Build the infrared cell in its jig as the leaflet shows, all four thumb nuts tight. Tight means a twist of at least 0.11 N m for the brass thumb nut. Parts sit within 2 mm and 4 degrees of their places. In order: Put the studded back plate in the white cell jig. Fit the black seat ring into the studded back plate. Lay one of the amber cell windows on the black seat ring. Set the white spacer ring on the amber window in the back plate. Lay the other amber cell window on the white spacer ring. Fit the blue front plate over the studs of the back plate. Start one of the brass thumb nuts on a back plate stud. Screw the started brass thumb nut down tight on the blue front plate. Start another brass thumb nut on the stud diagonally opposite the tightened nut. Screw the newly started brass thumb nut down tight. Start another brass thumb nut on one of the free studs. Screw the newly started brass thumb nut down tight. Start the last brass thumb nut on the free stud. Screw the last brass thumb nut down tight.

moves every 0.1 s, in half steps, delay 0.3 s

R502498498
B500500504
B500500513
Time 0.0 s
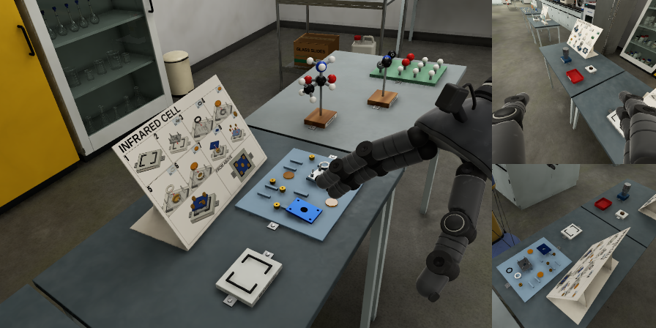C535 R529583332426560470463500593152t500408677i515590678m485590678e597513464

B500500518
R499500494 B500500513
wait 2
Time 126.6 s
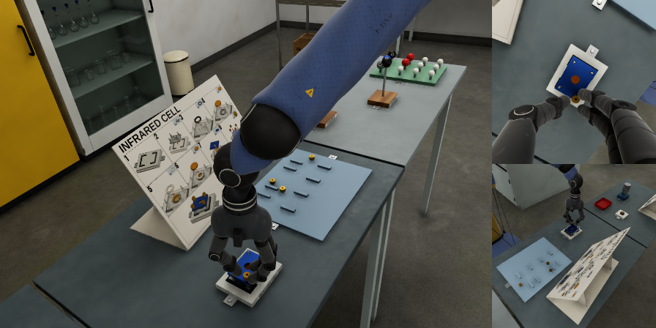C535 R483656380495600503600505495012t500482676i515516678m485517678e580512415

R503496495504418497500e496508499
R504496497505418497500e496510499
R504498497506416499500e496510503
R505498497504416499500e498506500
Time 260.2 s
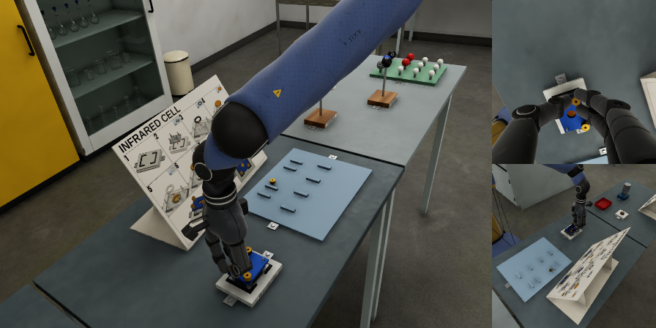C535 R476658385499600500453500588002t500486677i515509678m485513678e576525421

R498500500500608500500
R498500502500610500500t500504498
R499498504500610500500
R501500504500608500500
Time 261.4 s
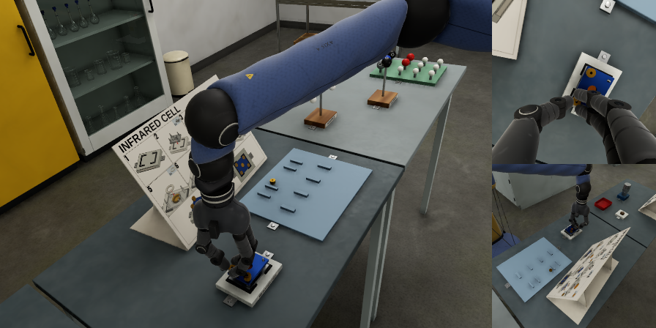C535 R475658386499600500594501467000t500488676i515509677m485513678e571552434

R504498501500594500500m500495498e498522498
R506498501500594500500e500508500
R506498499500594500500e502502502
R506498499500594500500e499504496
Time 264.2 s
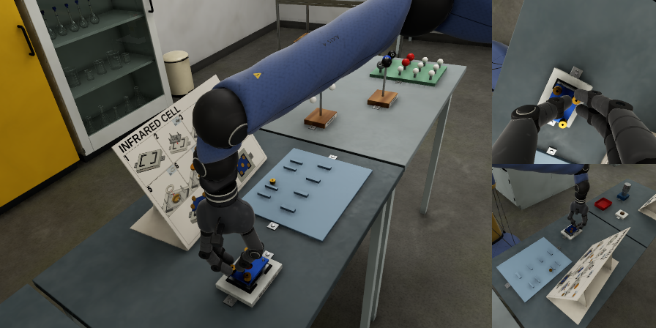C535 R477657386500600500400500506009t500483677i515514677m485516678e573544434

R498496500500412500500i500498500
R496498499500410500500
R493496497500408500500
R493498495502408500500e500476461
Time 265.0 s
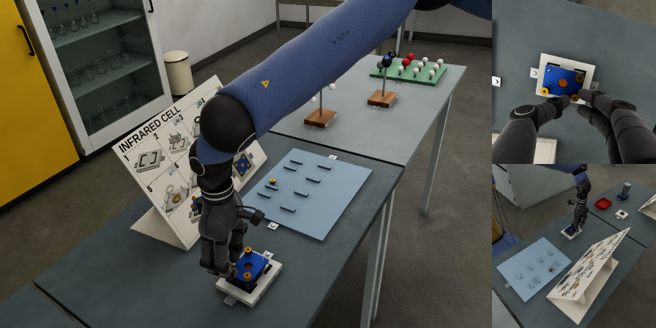C535 R475656387500600501465501407012t500482677i515517678m485517678e574534427

R502498498500476500500
hold
hold
hold
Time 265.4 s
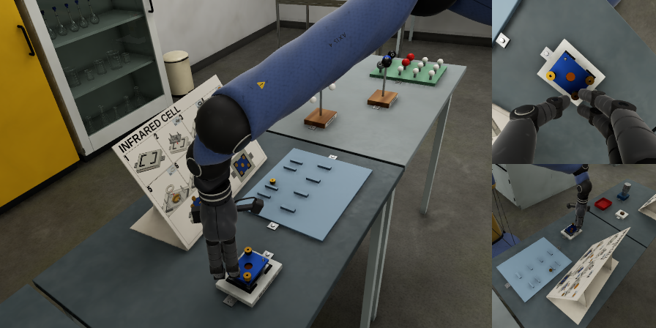C535 R474657386500600500507500400012t500482677i515517678m485517678e573536427

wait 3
R502496498t500506500i500494500m500496501
hold
Rt500506499i500494499m500495500
Rt500506500i500499500m500494500
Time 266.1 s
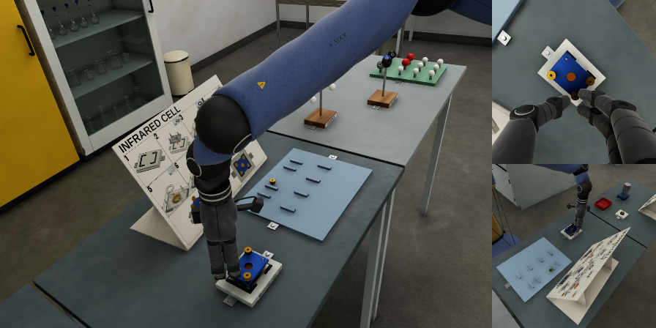C535 R474657386500600500508500400012t500482677i515517678m485517678e573536427

Rt500504500m500494500
Rt500500499i500498499m500499499
Rt500503498i500495498m500498498
R502498498t500505498i500492498m500497498
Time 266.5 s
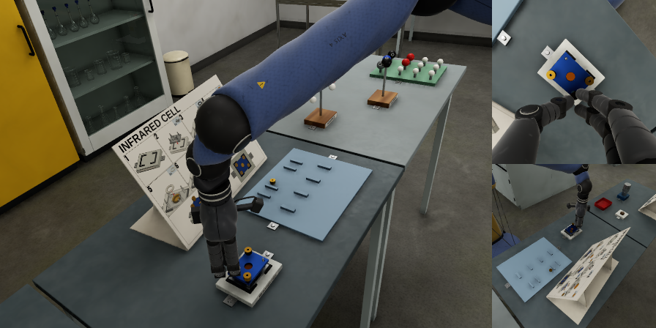C535 R474656386500600500508500400000t500490677i515512679m485511678e573536426

hold
Rm500497499
Rt500504498m500497499
Ri500493497
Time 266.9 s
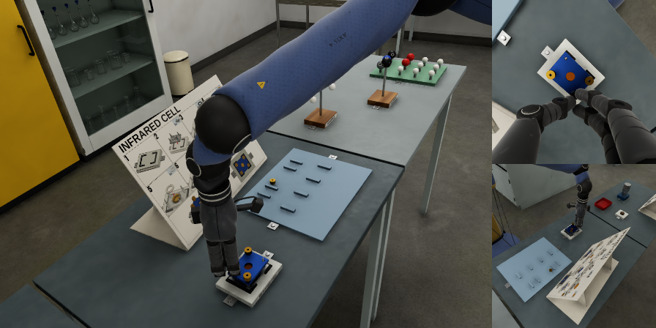C535 R474656386500600500508500400000t500493676i515510679m485507677e573536426

Rt500505498m500496499
Rt500506498i500492497
Rt500507497i500491496m500495498
hold
R502500500t500508496i500490496m500495498
R502504500t500509496m500494498
R502508500t500509495i500489495m500494497
R502514500500504500500
R502518502500512500500t500511495i500487495m500493497
R502516502500528500500
R502516502500546500500t500512494i500486494m500492496
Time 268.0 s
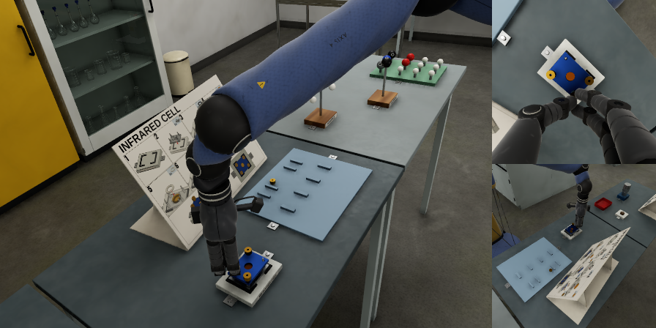C535 R474656386500600500507500400000t500494675i515511678m485505676e573536426

R503516504500558500500
R505516503500564500500t500513493i500485494m500491496
R505516503500568500500
R505516503502570500500t500514493i500484494m500491496
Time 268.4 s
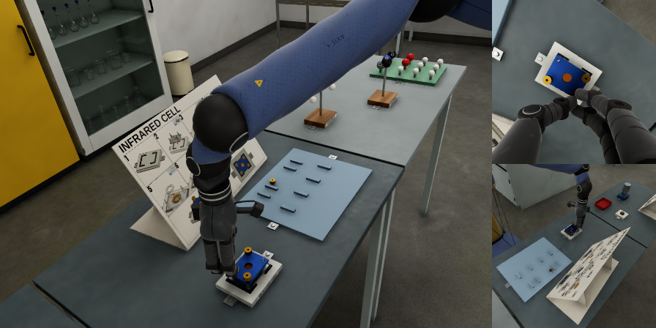C535 R474657386500600500482500402000t500494675i515511678m485505676e573539428

R505516503502570500500e495532505
R504516501500570500500t500516492i500483493m500490495e499514504
R506516501500570500500e499514506
R506516501502568500500t500517491i500482493m500489495e498516502
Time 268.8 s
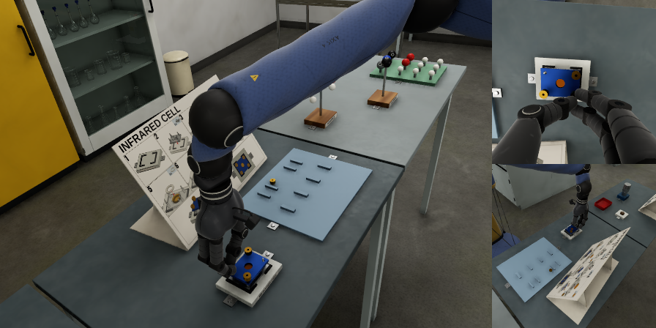C535 R474657387500600500437500422000t500494675i515510678m485505676e572545431

R504516501502556500500e500508500
R504516501500542500500t500518490i500481492m500488494e498510500
R504516501500526500500
Rt500520489i500480491m500487493
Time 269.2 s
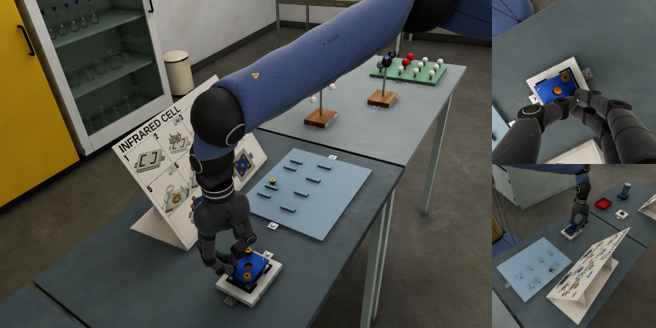C535 R475657388500600500407500464000t500494675i515510678m485504676e572545433

R502516500
Rt500521488i500479490m500486493
hold
Rt500523487i500478490m500485493
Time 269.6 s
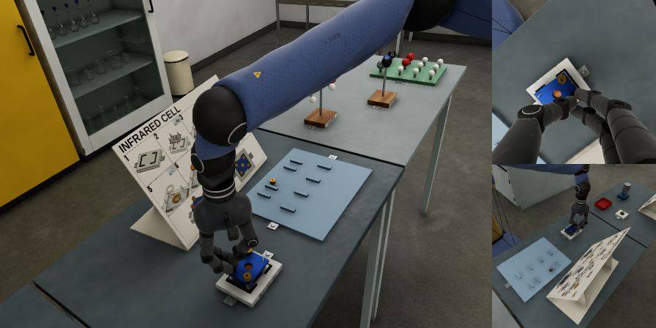C535 R475657388499600499403499474000t500494675i515510678m485503675e573545434

R502516500502508500500
R504516499502532500500t500524486i500477489m500485492e497512495
R506516499502554500500e497510496
R506516499502556500500t500525485i500475488m500484491e498514500
R504516499500544500500
R504516499500526500500
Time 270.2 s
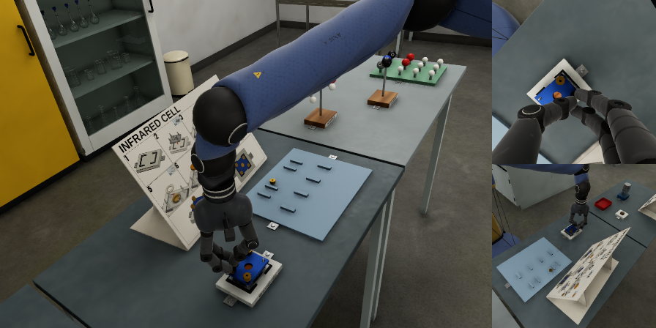C535 R476657388499600500400499494000t500494675i515510678m485503676e573544434

hold
hold
R502514498i500475488m500484491
R502512498t500517490i500483492m500491495
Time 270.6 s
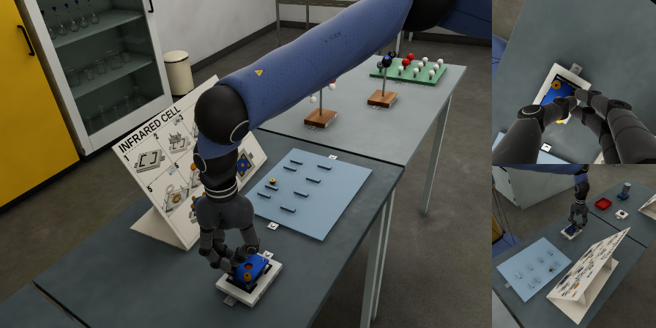C535 R476657388499600499401499514000t500494675i515510678m485503675e573545436

R502506498t500499498i500497497m500505500
R502498498t500487502i500507500m500515503
R502486498t500485502i500510500m500515502
R504472497t500484503i500511501m500512502e502480489
R507466503501498506500t500493501i500505501e511466512
R508466511501492514500t500499501e518470545
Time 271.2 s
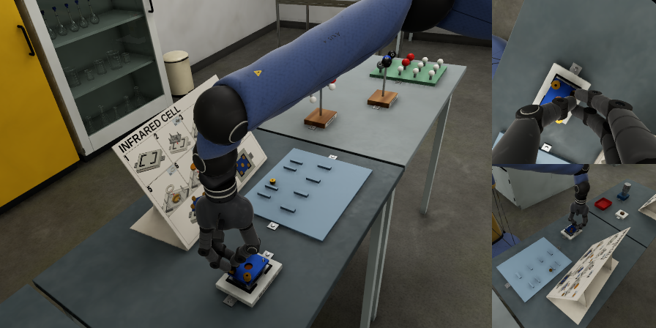C535 R476657388499600499401499514000t500492674i515510677m485507676e573545436

R512470528501482526500t500502500e534470591
R516476539504474536500i500499500
R521476553505470542500
R527476572512464547500
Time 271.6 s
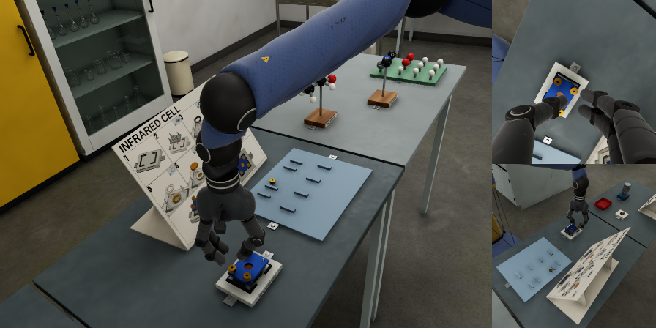C535 R477650389492600500401492510018t500478677i515520678m485519678e578537446

R532476591519460551500e586468637
R537480607527460550500e592468626
R540486620536460546500e591476614
R539492627541460530500e583478591
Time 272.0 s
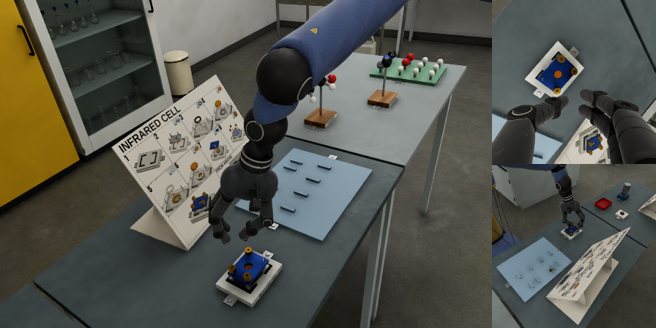C535 R480646401465594501407465489017t500480677i515519678m485519678e588531467

R537496629543462511500e571472565
R533500628543462491500e558466543
R531500628539462473500e549476537
R528510621529458455500e533516542
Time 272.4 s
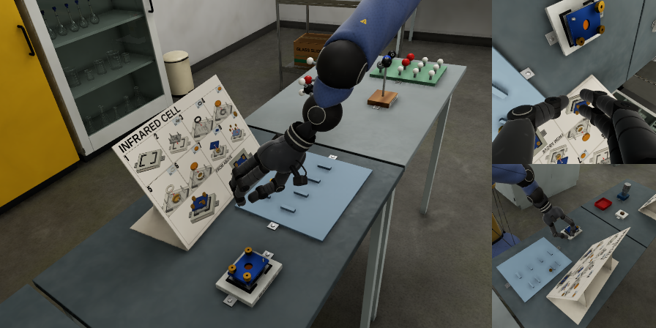C535 R487642427436577507431446452017t500480677i515519678m485519678e608523491

R524524614518456441500e504530520
R517536592507454435500e470544494
R509538561499454437500e436544460
R504542530492462444500e417542436
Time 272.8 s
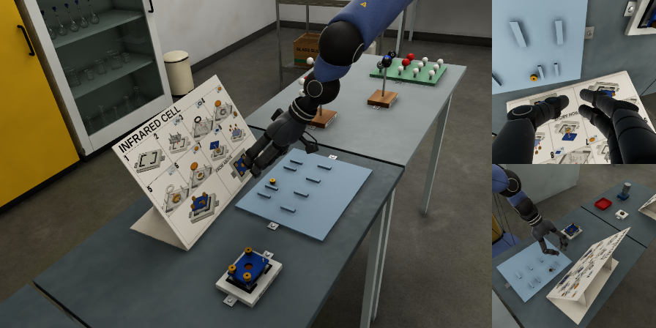C535 R494644454447584510444474421017t500480677i515519678m485519678e619519500

R498538509489476455500e416548430
R498528498492488471500e436552450
R501516496e464540477
R503506495499500496500e486524493
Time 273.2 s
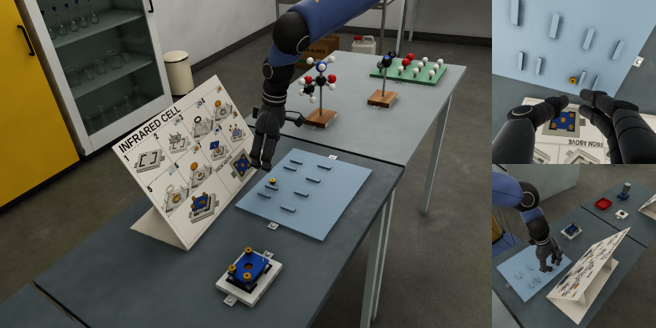C535 R497654470490599498469495405017t500480677i515519678m485519678e606529492

R503500495
hold
hold
hold
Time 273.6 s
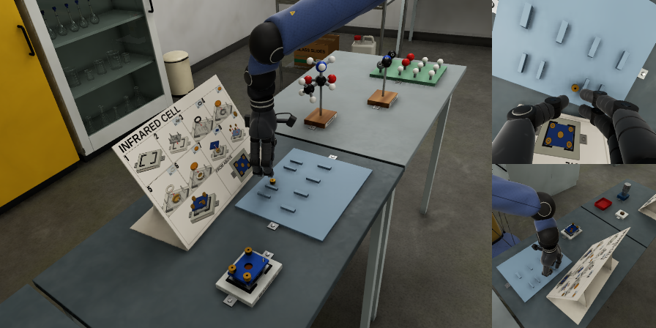C535 R497658470499600494472494404017t500480677i515519678m485519678e603533490

hold
hold
R504500497
R505504495502500502500
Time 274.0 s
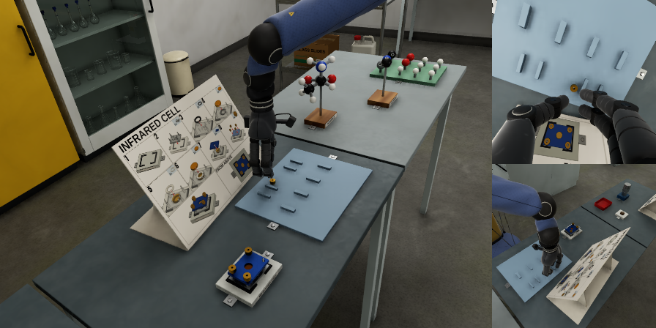C535 R497658470500600494472494404017t500480677i515519678m485519678e602534489

R507514494
R509524492
R507530494500500502500
R503526495
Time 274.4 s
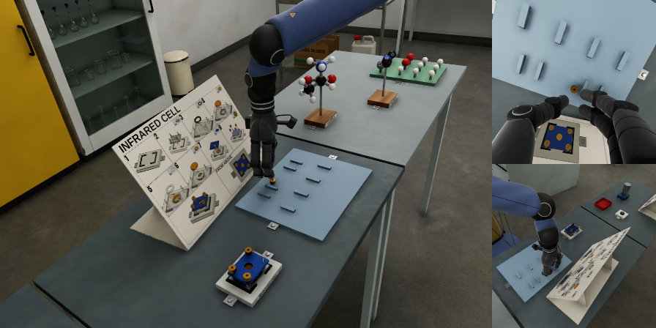C535 R498659470499600495472495404017t500480677i515519678m485519678e602534490

R502516498
R502510498
hold
Rm500501501
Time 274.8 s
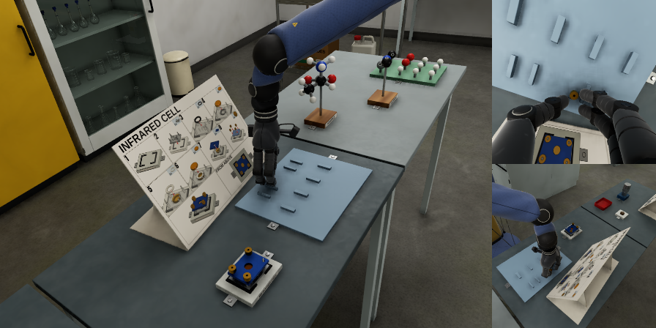C535 R499664469498600495472495404016t500480677i515518677m485518678e602537491

Ri500502502
hold
Rm500502501
hold
Ri500503503m500503502
hold
R502506498
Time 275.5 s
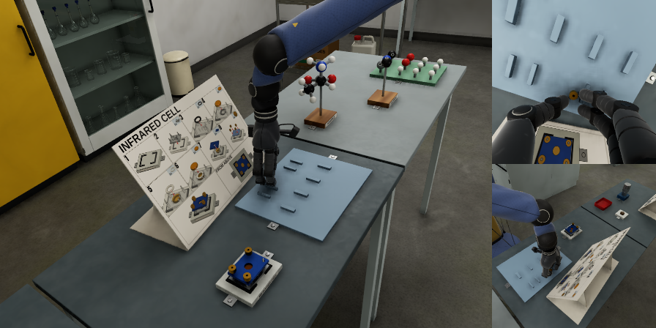C535 R499664469498600494472494404016t500480677i515518677m485518678e602538492

R502504498
R502502498i500504502
R504496497m500504501
R504490497
R501486496502494500500m500503500
R502480498502484500500i500501500m500500499
R504480497504462501500i500498499m500498499
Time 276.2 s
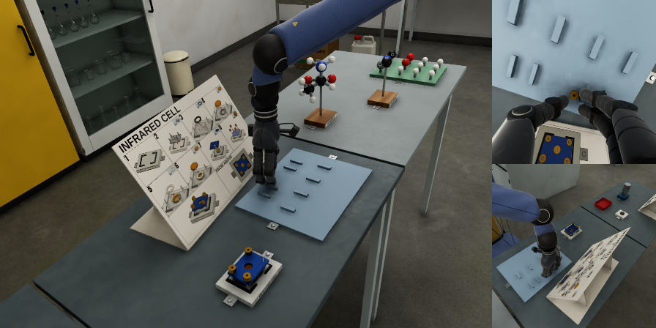C535 R499664469498600495472494404017t500480677i515520679m485520679e603537492

R504482497505440503500
R501484496504426501500i500498499e492486483
R504486497506420501500e487486478
R504486497506414501500e488474472
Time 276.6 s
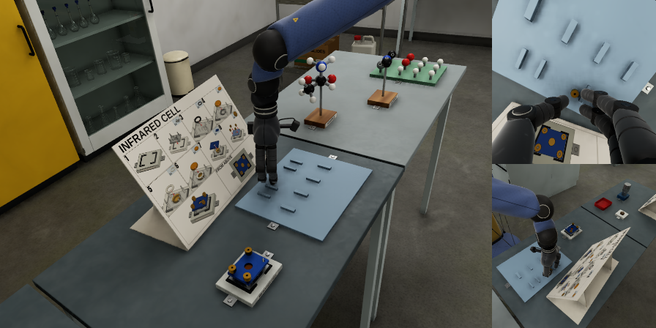C535 R499661469499600496492496400018t500480677i515521679m485520678e603534490

R505486497504410499500e489466468
R505492497504410499500e489470470
R506496499502410502500e492468471
R508498498500408500500
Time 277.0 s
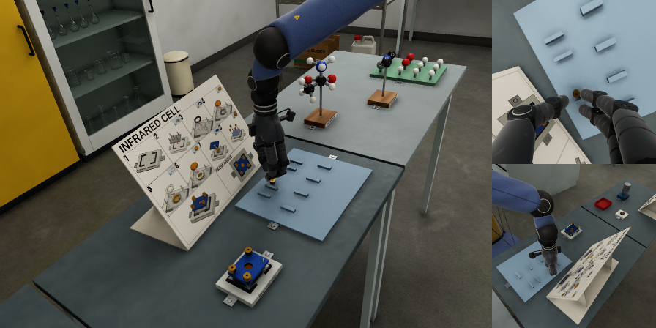C535 R500658469500600499559499419017t500480677i515519678m485520678e601525484

R508496498500408500500
R508496498500410500500
R506496499500410502500
R506496499500408502500
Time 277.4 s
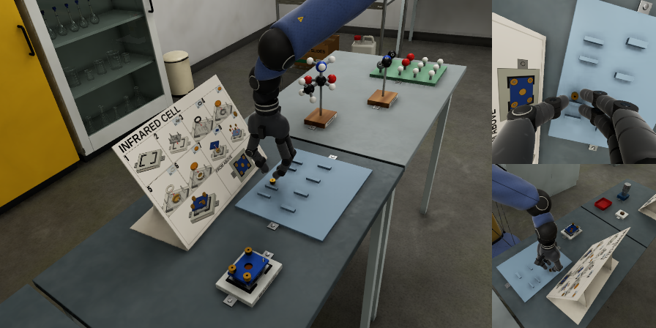C535 R501658469500600500594500467017t500480677i515519678m485520678e601519480

R508498498502408500500e494488479
R508498498502410500500e494500491
R506498499500410500500e498506500
R506496501500408500500e499506504
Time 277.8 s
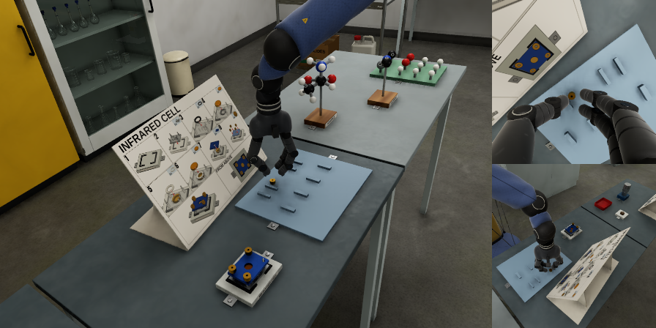C535 R502658470500600500591500542017t500480677i515519678m485520678e600511473

R506498499500408500500e499508504
R505496497500410500500e498506502
R505498497500410500500e496510503
R504496497500412500500e499518515
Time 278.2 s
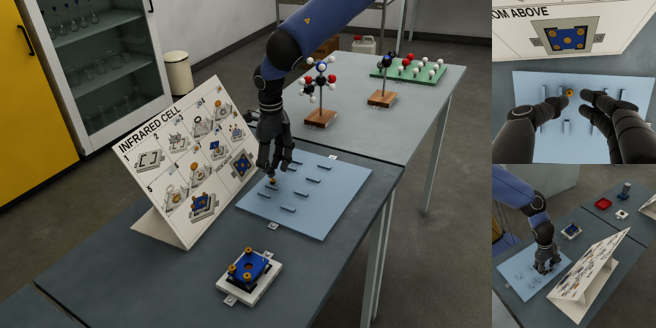C535 R503658470500600500544500590017t500480677i515519678m485520678e601510473

R502498498500416500500e502532528
R502498500502436500500e502534528
R502498500502460500500e500528520
R501498496500480500500e497524515
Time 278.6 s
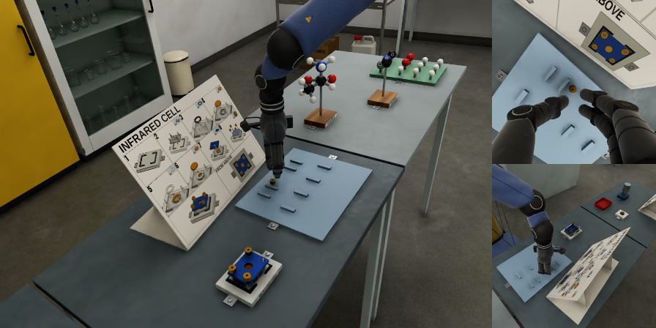C535 R504658470500600500487500599017t500480677i515519678m485520678e602511475

hold
R500496498e497516507
R500496498
hold
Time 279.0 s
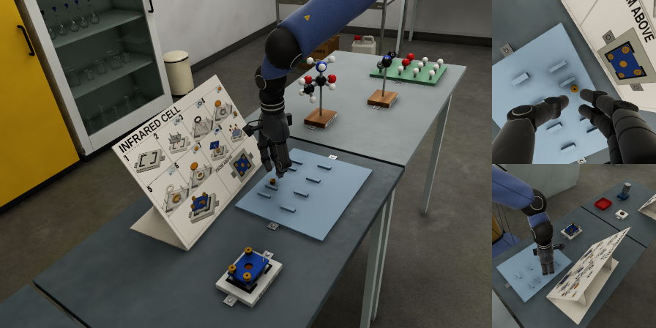C535 R504658470500600500461500592017t500480677i515519678m485520678e603516480

hold
hold
hold
hold
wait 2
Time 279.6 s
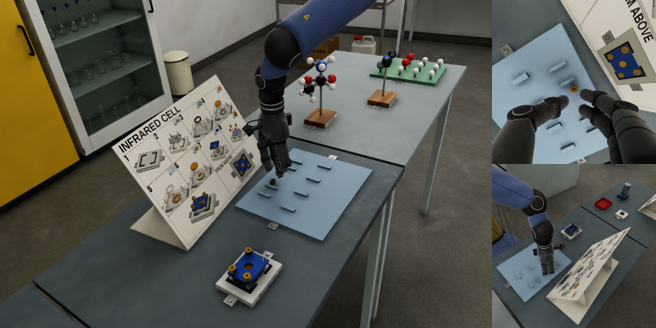C535 R504658470500600500461500592017t500480677i515519678m485520678e603516481

R501496496
hold
hold
R500498498
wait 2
R499500496
R497502496
R495512495
R495522495
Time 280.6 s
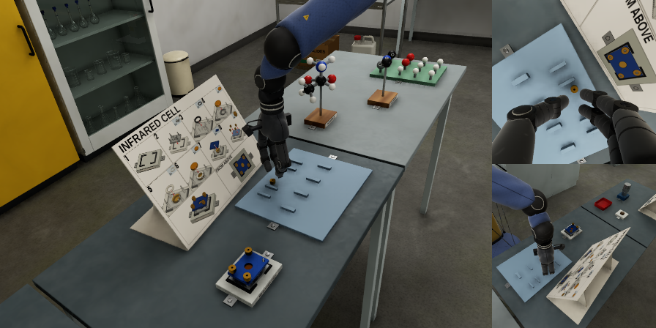C535 R504658470500600500461500592017t500480677i515519678m485520678e603517481

R497526496
R498524498
R500518498
R502510498
